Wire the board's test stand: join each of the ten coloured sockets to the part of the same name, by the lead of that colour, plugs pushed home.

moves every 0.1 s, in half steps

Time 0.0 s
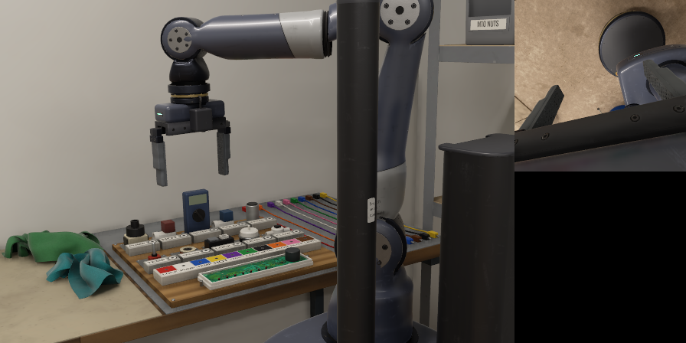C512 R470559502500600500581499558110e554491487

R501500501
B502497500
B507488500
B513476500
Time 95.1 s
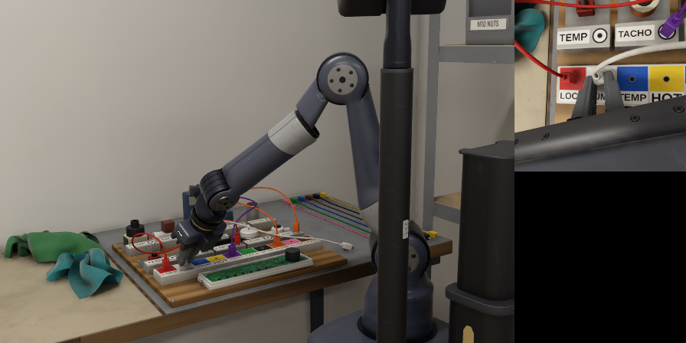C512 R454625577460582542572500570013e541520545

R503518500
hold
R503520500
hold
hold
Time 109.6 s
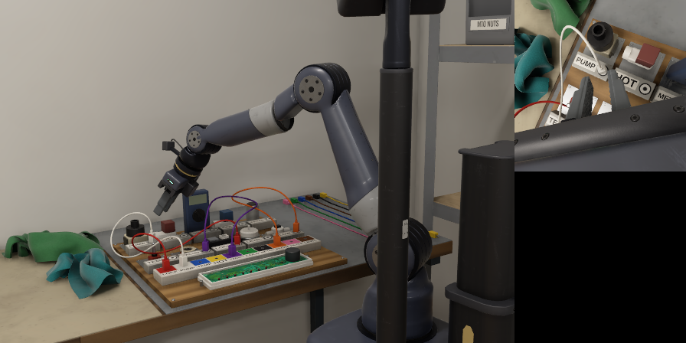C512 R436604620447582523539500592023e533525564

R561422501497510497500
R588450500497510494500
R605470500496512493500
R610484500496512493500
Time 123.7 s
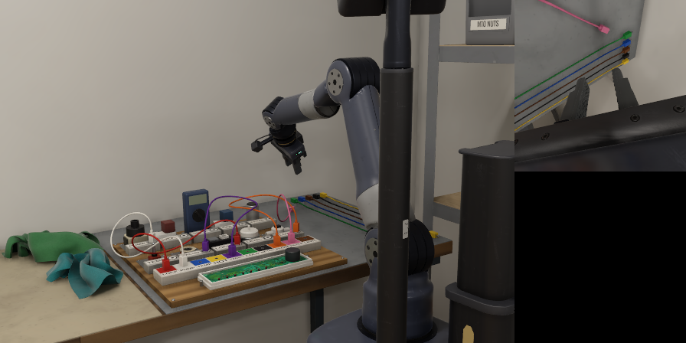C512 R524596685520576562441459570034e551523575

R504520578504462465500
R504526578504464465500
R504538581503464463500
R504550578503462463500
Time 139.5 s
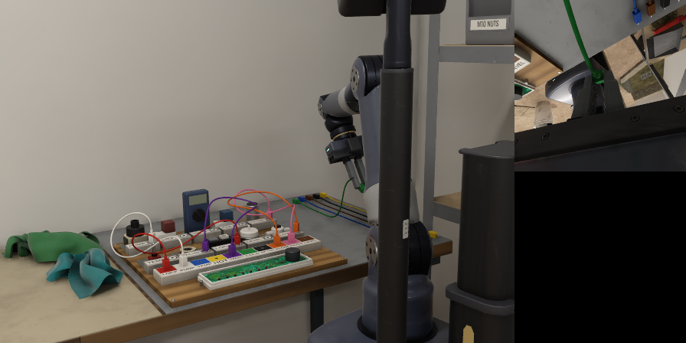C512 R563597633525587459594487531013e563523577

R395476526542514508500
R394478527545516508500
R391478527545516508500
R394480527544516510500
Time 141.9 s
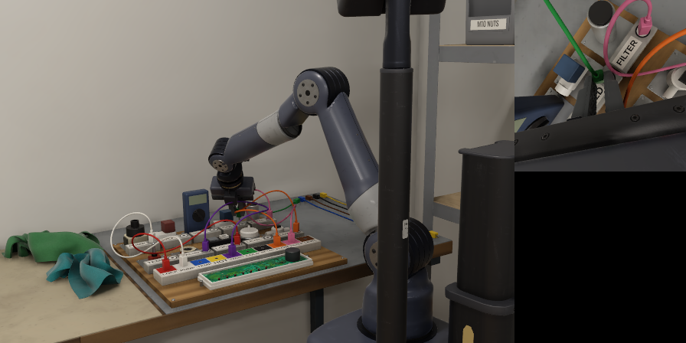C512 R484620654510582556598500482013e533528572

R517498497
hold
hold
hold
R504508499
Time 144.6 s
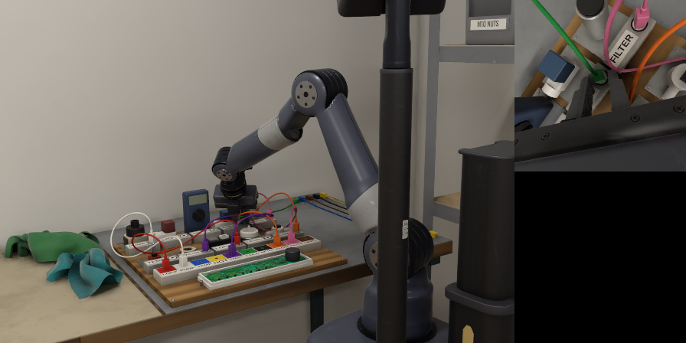C512 R486626653511582557598500481023e533529573

hold
hold
R500482489
R499460479
R499430476
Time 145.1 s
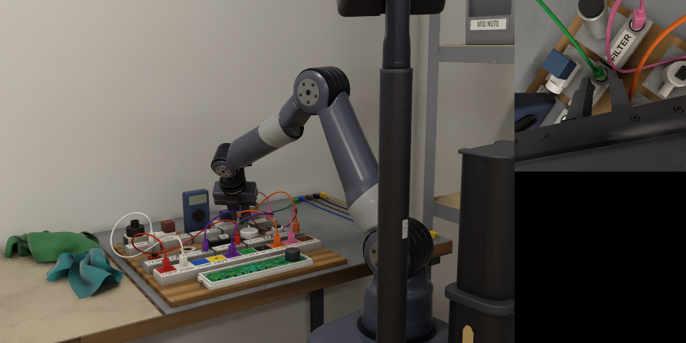C512 R486621651511582557598500481023e534527571

R497406480
R500390486
R501390493499498499511
R503390497497492492500
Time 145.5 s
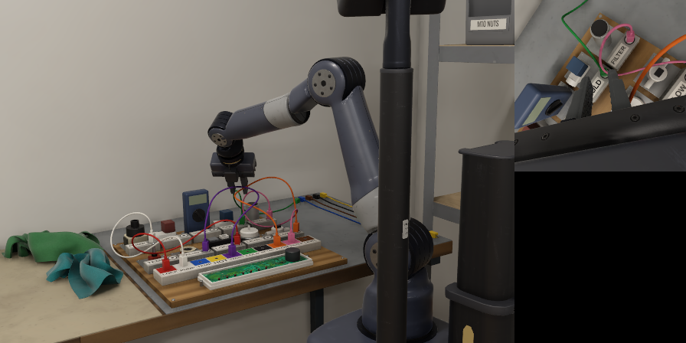C512 R485603648511582557598500482023e541522564

R503388500496484484500
R507390504490474476500
R511398511489468469500
R517414528489466466500
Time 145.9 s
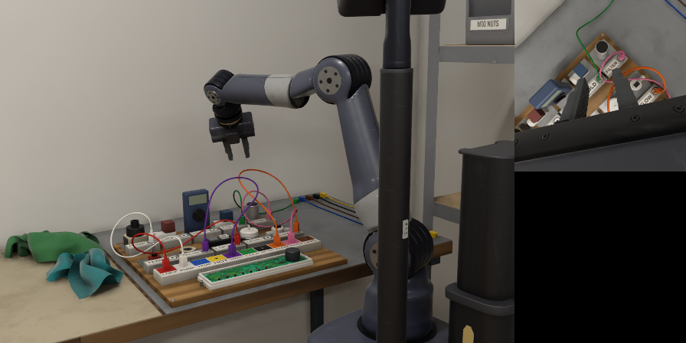C512 R486576649515583554598483500034e543521563

R526432545487464465500
R534458559489462463500
R540482568489462463500
R540502571489464463500
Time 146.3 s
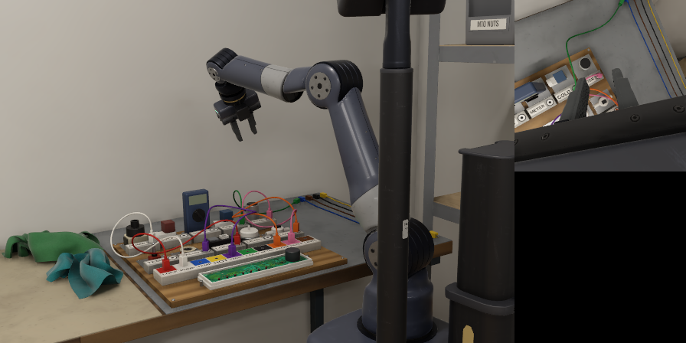C512 R492566661522583551587459529034e539525571

R538512569489464466500
R537520565489464466500
R534526559490464465500
R533530558489462463500
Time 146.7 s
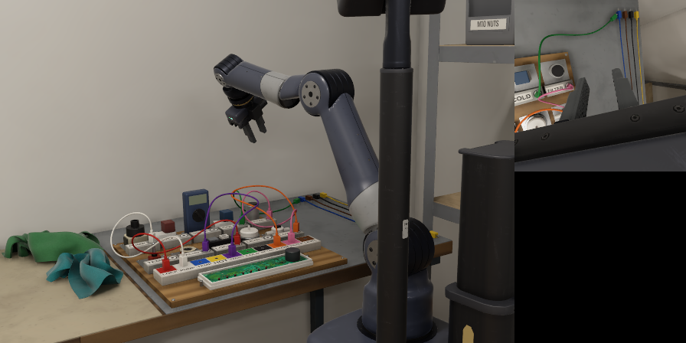C512 R500571675530581551563443553034e537530580

R533530558487462465500
R530532555489464466500
R530534555490464465500
R528534554489464466500
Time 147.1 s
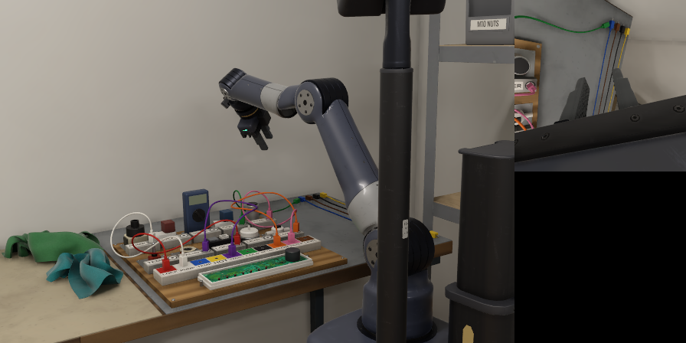C512 R506578688537577553529437572034e535535588

R531536554489464466500
R530538552489462466500
R530536552489464466500
R528536554490464465500
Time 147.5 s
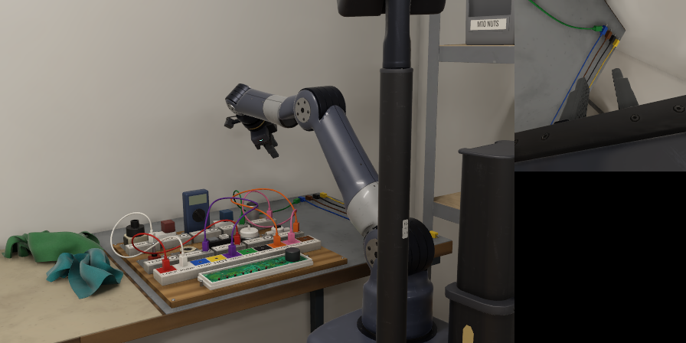C512 R512586700541572556492442581034e535541595

R530538555490464465500
R530538555489464466500
R531538557489464466500
R531542559487462465500
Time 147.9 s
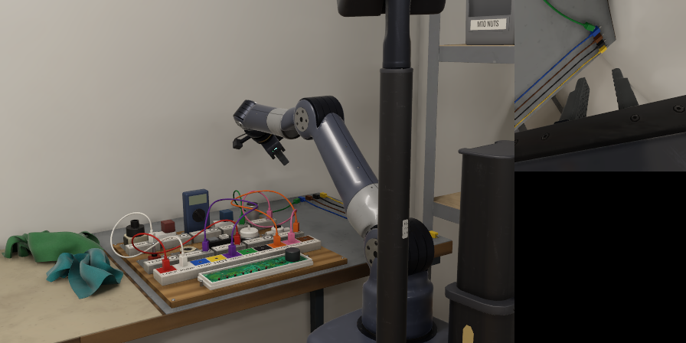C512 R519595712543566562456456578034e535547602

R531544559489464466500
R533550561490464465500
R533554561489464466500
R531564562487462465500
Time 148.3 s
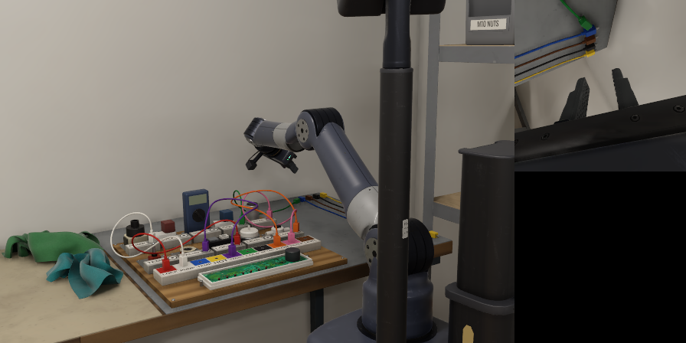C512 R525606725542561567428478565034e537555610

R531574559489464466500
R523576545493472473500
R517570531494480480500
R509554517
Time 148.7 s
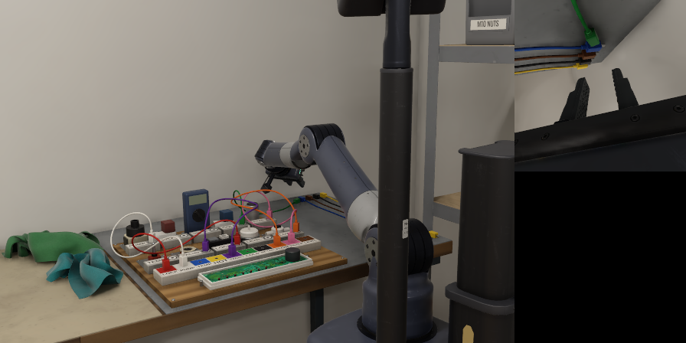C512 R530621735539558571413497550034e538566617

R504532507500496497500
R503512500
hold
R500498497
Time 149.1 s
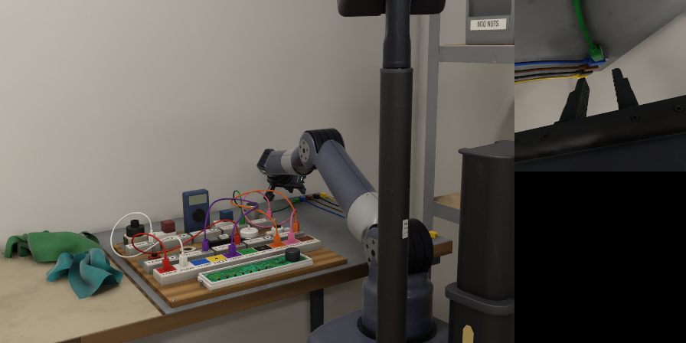C512 R531627737539557572412500547034e538568618

hold
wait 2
R497510500500500500491
R494524503
R496528501
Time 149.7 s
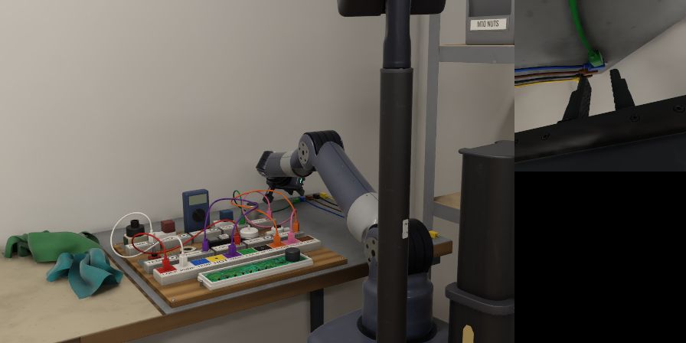C512 R530629737539557572412500547029e538570619

R499524499
R501518499
R501512499
R501506499
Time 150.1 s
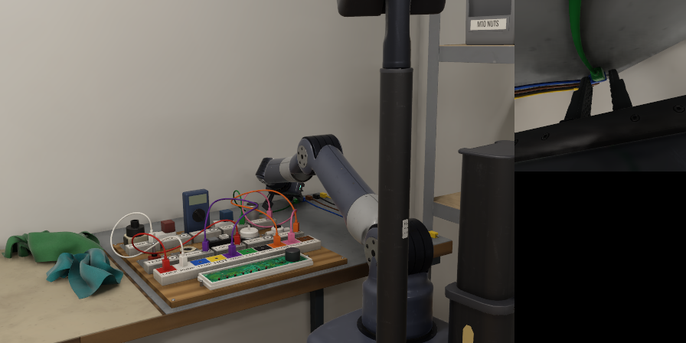C512 R530634737539557572412500547025e537572620

R501504499
hold
hold
R501498499500500500475
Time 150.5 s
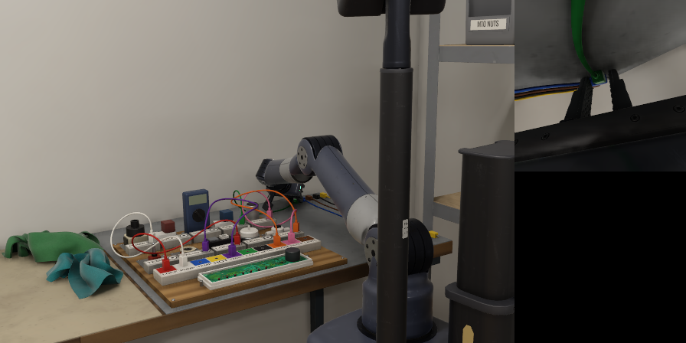C512 R530635737539557572412500547025e537572620

hold
hold
hold
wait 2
R500478497
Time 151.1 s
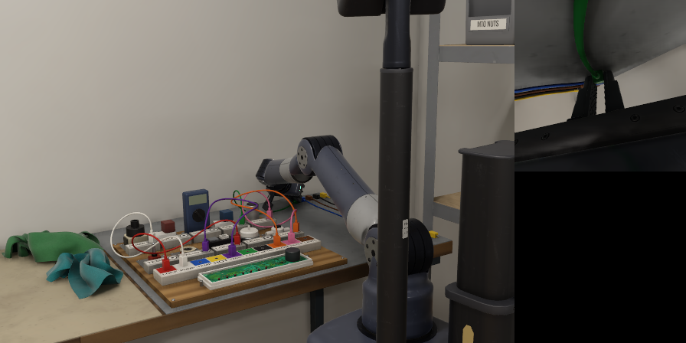C512 R530635737539557572412500547013e537572620

R500454497500500503500
R500424497500506508500
R501404496500512514500
R497398480497516520500
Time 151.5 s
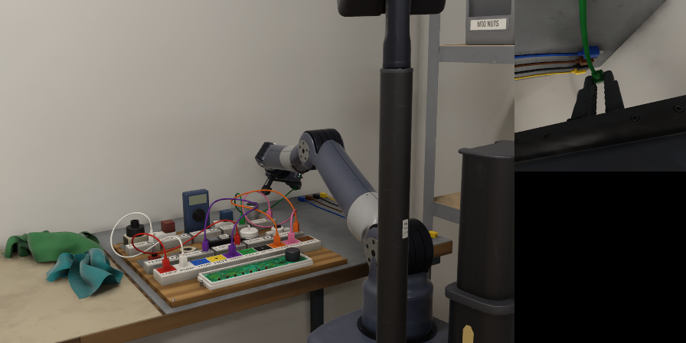C512 R530621737538560570414495551013e538567618

R494402463499520524500
R486416438497522528500
R480436418496524530500
R474448404497528531500
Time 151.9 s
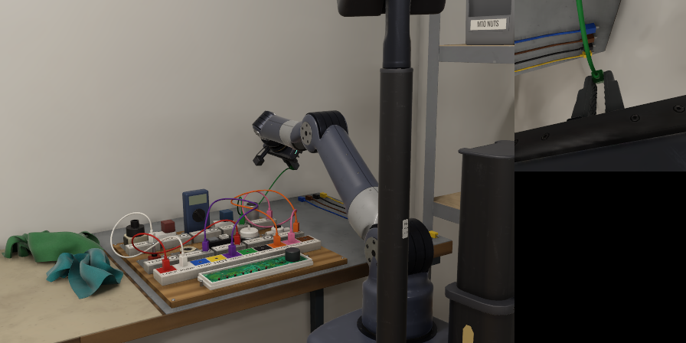C512 R527603725536568563426480564013e539554610

R473460397497530534500
R474470395496530535500
R473476394494530537500
R473478394496532538500
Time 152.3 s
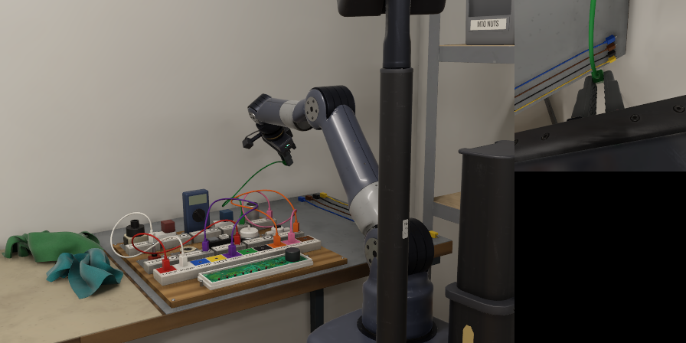C512 R521595703530578554449465579013e541538596

R472478393496532538500
R473478394496532538500
R472478395494532540500
R474478395496534541500
